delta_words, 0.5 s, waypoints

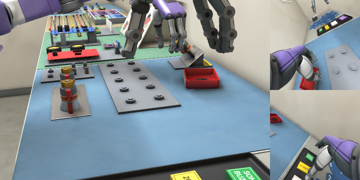R 46 92 414, 0 100 0, 97 0 22, 96, tips 15 -12 123, 21 106 124, 4 106 125, -13 107 122. L 78 192 854, 0 100 0, -50 0 87, 43, tips 15 -17 124, 23 -76 125, 6 -76 125, -10 -41 66. Base. Camera 302, -1 34 94, 100 4 0

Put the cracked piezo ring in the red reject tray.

done
